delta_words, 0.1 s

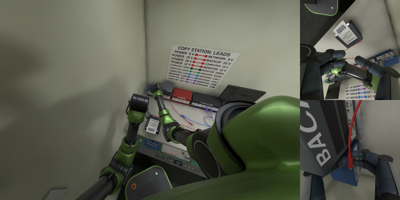R 83 732 711, 5 94 35, -37 34 -86, 6, tips 0 -12 126, 12 10 130, -12 11 130. L -17 556 361, 27 96 13, -44 0 90, 20, tips 0 19 129, 12 -18 130, -12 -18 130. Base. Head -24 50. Camera 1661, 0 77 64, 100 0 0

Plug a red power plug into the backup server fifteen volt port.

R up 1 near 6 tipnear 1 cw 1 tipleft 1 close 6t500506499i500494498m500494498 L away 1t500500500i500499500m500500500 B500500500
